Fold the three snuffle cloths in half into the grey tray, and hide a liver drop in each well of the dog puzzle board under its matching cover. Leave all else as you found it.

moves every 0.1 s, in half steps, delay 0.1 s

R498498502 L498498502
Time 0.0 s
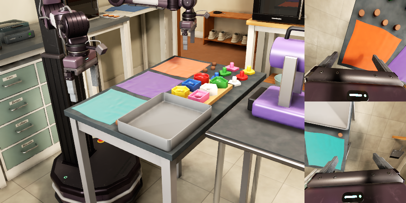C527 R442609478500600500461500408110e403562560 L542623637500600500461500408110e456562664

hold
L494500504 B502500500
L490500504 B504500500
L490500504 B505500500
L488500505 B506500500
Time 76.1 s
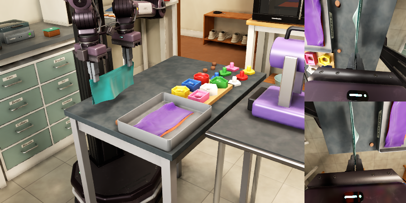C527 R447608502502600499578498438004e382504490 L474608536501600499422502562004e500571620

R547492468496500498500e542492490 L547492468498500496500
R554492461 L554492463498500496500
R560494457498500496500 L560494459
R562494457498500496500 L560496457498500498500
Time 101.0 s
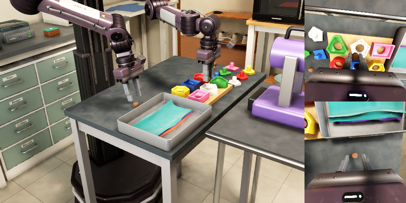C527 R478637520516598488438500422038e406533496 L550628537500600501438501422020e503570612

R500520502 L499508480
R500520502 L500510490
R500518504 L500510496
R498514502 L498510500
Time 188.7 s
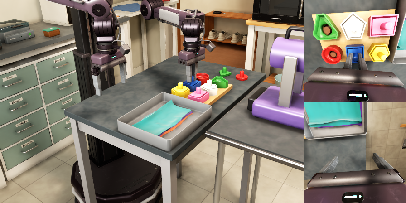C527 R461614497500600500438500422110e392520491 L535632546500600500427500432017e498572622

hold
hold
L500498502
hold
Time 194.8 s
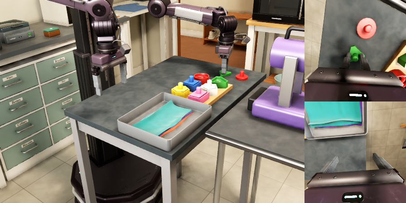C527 R461614497500600500438500422110e392520491 L578641589500600500461500408028e506571633

hold
L498498500500500500497
hold
L498498502500500500497
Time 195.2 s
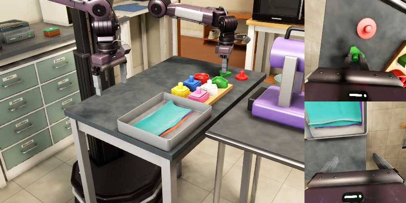C527 R461614497500600500438500422110e392520491 L578641589500600500461500408022e506571633

L498498502
L498498502500500500497
hold
L498500500500500500497
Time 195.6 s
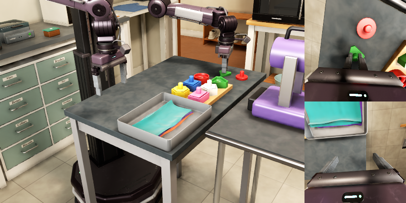C527 R461614497500600500438500422110e392520491 L578641589500600501461500408017e506571633

hold
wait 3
L498484502
L498470502
L500464500
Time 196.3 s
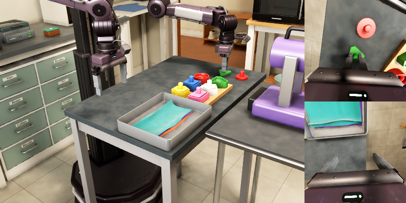C527 R461614497500600500438500422110e392520491 L578639590499600501461500408017e506571632

L500464500
L498468500
L498472502
L498474498500502500500
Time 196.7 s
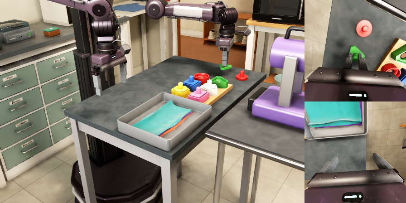C527 R461614497500600500438500422110e392520491 L578632589500600501461500408017e503572627

L496478492500504500500
L493480484500508498500
L489484475500512500500
L486486467500514500500
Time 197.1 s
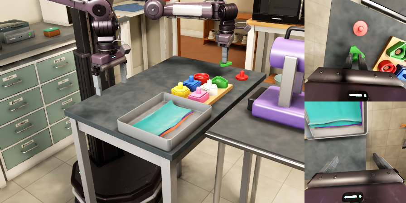C527 R461614497500600500438500422110e392520491 L577627586500600500457500410017e501572623

L484486461500516500500
L482488457498520500500
L482490453498520500500
L480492451500522500500
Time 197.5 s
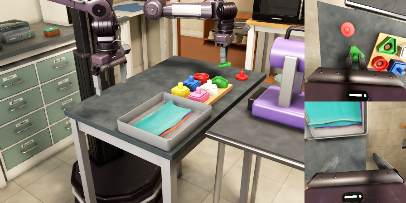C527 R461614497500600500438500422110e392520491 L573625577500600500445500416017e501571619

L480494451500522500500
L480498449500522500500
L482500449498522500500
L482500451498522500500
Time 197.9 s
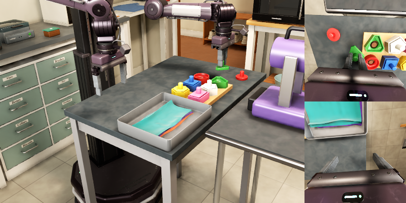C527 R461614497500600500438500422110e392520491 L569624565500600500432500427017e502571617

L480502453500522500500
L482504457500520500500
L484504461498518500500
L486506467498516500500
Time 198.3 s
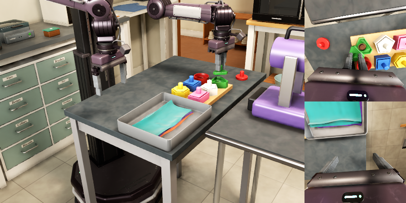C527 R461614497500600500438500422110e392520491 L565625555500600500421500439017e506570614

L489508473500512500500
L491508480500508500500e528492495
L496508490498506500500e524494499
L498506496
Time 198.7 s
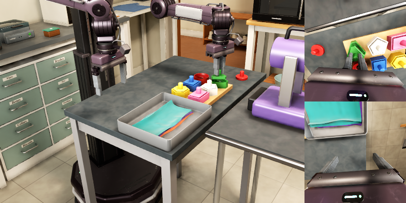C527 R461614496500600500438500422110e392520491 L563627549500600500416500446017e510569613

L498506500
hold
hold
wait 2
L500500504502500500500
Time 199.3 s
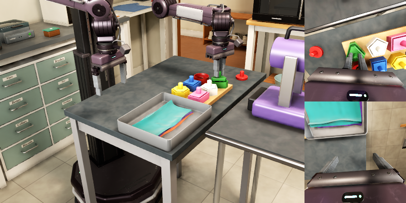C527 R461614497500600500438500422110e392520491 L563629549500600499415499447017e511568614

L500502504
L500502502
L498502502
L498502502
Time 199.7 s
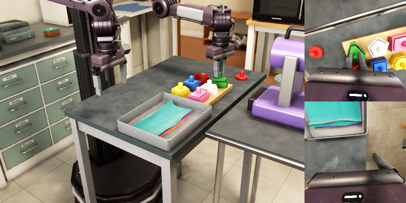C527 R461614497500600500438500422110e392520491 L563629549500600500416500447017e512568614

L498504502
L500504502
L500504502
L500504502
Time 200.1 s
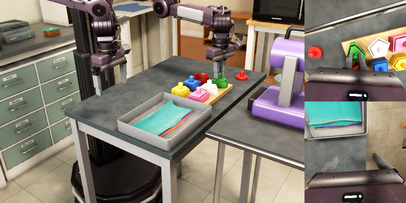C527 R461614497500600500438500421110e392520491 L563631549500600500416500447017e513568615

L498504502
L498504504
hold
L498502502
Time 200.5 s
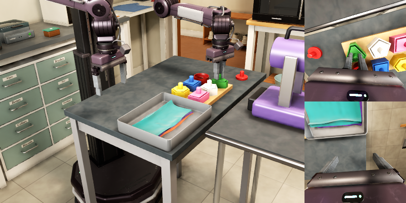C527 R461614497500600500438500422110e392520491 L563631549500600500415500447017e513568615

hold
hold
L498502502500500500523
hold
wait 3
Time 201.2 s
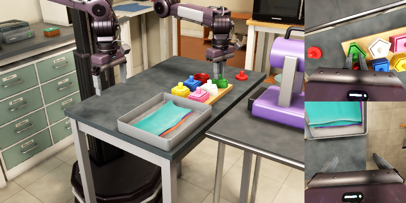C527 R461614497500600500438500421110e392520491 L563632549500600500415500447024e513568615

hold
hold
hold
L498486500
L500476500
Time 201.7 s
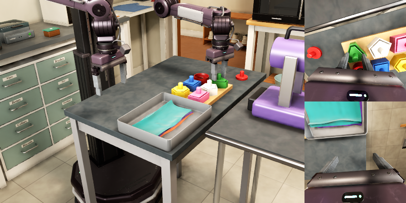C527 R461614497500600500438500422110e392520491 L563632549500600500416500447040e513568616

L500472502
L500474504
L502478504
L506480508
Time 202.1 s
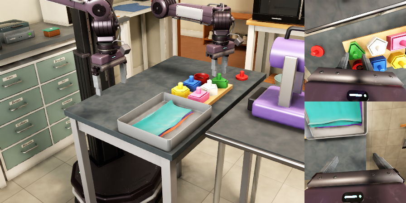C527 R461614496500600500438500422110e392520491 L563627549500600500416500447040e510568613

L515484517
L523486525500498500500
L529486531
L536488534
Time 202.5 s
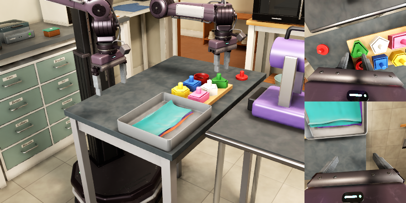C527 R461614497500600500438500422110e392520491 L567623552500600500416500446040e509568611

L540490538
L542492540500498500500
L544494542
L544498542e534492506
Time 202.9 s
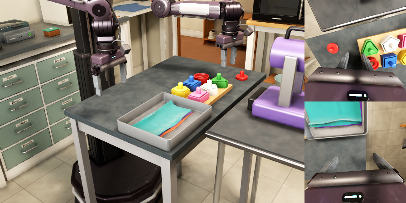C527 R461614497500600500438500421110e392520491 L575621560500600500416500445040e511568610

L544502542500498498500e541492512
L542506540e539492520
L540510540
L536512536
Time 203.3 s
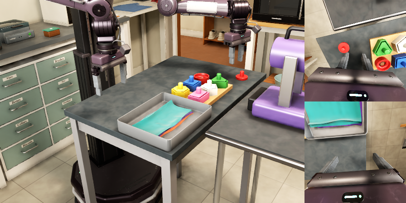C527 R461614497500600500438500422110e391520491 L585622568500600500417500444040e518566613

L531518531500498500500
L525526525
L517534519
L509538512
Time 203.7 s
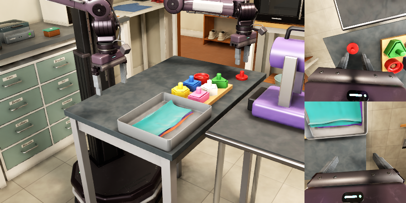C527 R461614497500600500438500422110e391520491 L593627575500600500417500444040e525565620

L502540506
L498540502
L496534500
L498526500
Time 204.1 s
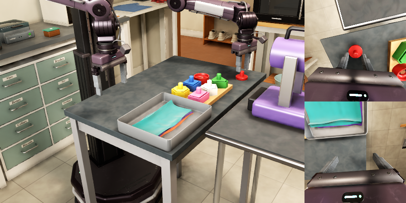C527 R461614497500600500438500422110e391520491 L594636576500600500417500444040e529563625

L498516502
L498510502
hold
hold
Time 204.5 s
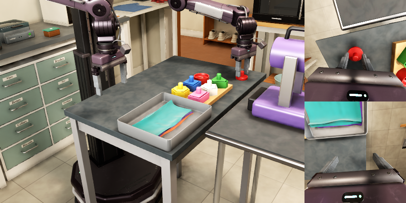C527 R461614497500600500438500422110e391520491 L594641576500600500417500444040e530563626

hold
L496498500500500500497
hold
hold
hold
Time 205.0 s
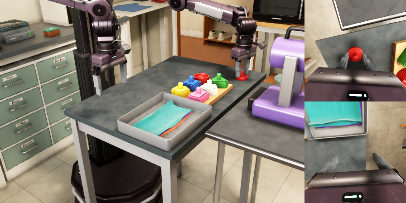C527 R461614497500600500438500422110e392520491 L594641576500600500417500444040e530563626

L498498502498500500497
hold
L498498502500500500497
hold
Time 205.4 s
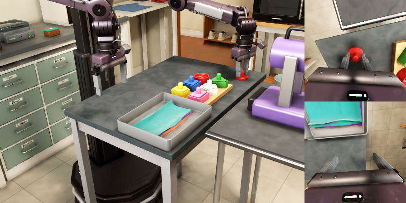C527 R461614497500600500438500421110e392520491 L594641576500600499417500444034e530563627

L498496500500500500497
hold
L498498500500500500497
hold
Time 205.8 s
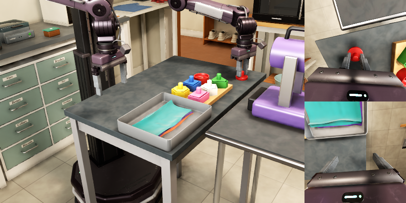C527 R461614497500600500438500421110e392520491 L594641576500600500417500444028e530563626

L498498502500500500497
hold
L498498502500500500497
hold
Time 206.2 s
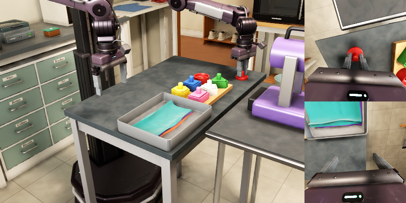C527 R461614497500600500438500421110e392520491 L594641576500600500417500444022e530563626

L498498500500500498497
hold
L498498502500500500497
hold
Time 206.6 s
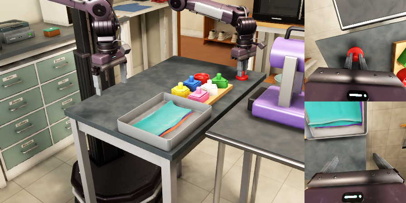C527 R461614497500600500438500422110e392520491 L594641576500600500417500444017e530563627

hold
hold
Le496502494
L498498500e481508487
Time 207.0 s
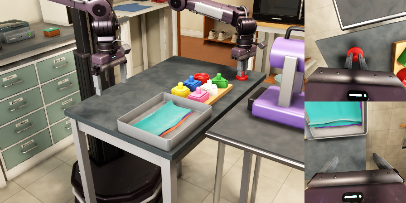C527 R461614497500600500438500422110e392520491 L594641576500600500417500444017e530563626

Le471514483
Le471514483
Le473510485
Le477508485
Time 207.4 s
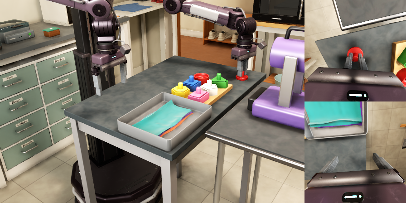C527 R461614497500600500438500421110e392520491 L594641576500600500417500444017e524566624

Le479506485
Le481506485
Le485504485
Le489502484
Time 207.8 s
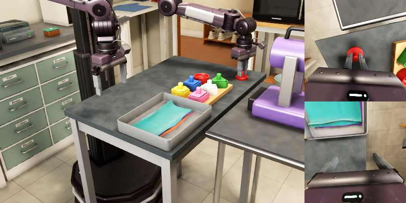C527 R461614497500600500438500421110e392520491 L594641576500600500417500444017e518568621

Le491500482
L498492502
L498480502
L498468502
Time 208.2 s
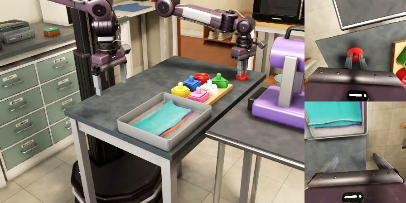C527 R461614497500600500438500421110e392520491 L594640576500600500417500444017e515568618

L498464502
L498466502
L498470502
L498474500
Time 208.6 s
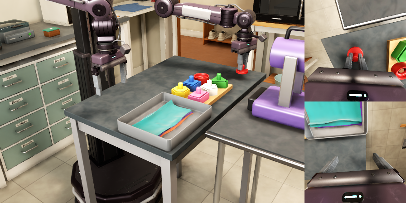C527 R461614497500600500438500422110e392520491 L594633576500600500417500444017e514569619

L494476500
L486476497
L476480493
L465484490
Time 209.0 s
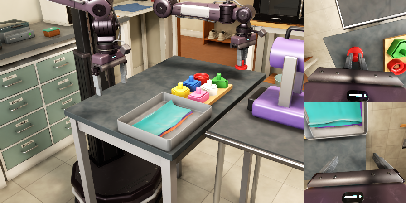C527 R461614497500600500438500422110e392520491 L592628576500600500417500444017e513569619

L455486488
L451488486
L445490485
L441490485
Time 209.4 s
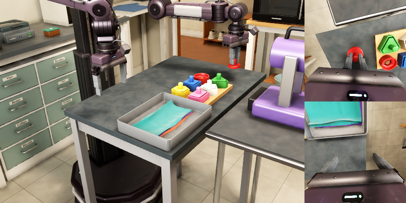C527 R461614497500600500438500421110e392520491 L583625573500600500417500444017e506571621

L439492483
L437496483
L437498483
L437500483e483502521
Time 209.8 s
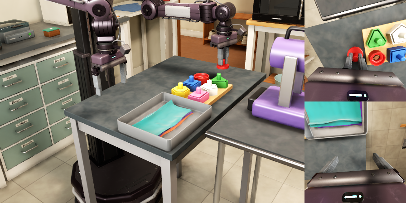C527 R461614497500600500438500422110e392520491 L569624569500600500417500444017e499572625

L439504483e489500521
L443504485
L447504484
L451506486
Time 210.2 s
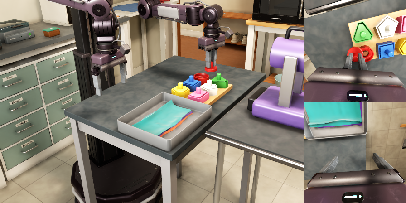C527 R461614497500600500438500422110e392520491 L556625565500600500417500444017e495572630

L459506490
L468508494
L478510495
L488510497
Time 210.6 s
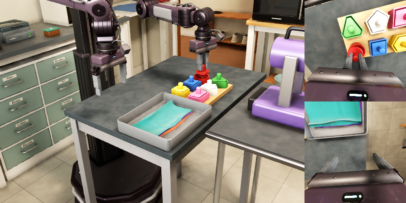C527 R461614497500600500438500421110e392520491 L548626562500600500417500444017e492572633

L494508500
L498506502
hold
hold
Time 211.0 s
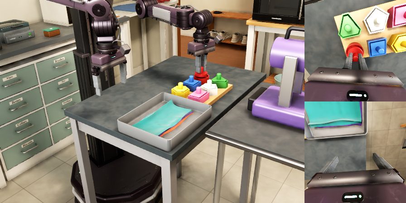C527 R461614497500600500438500422110e392520491 L547628562500600500417500444017e491572633

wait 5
L502500504
L502502504
hold
L500502502
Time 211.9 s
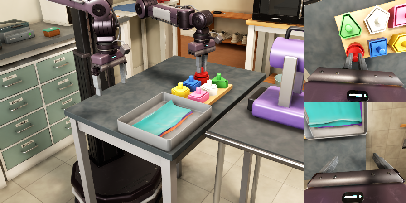C527 R461614497500600500438500422110e392520491 L547629562500600500417500444017e491572633

L500504502
L500504502
L500504502
L500504502
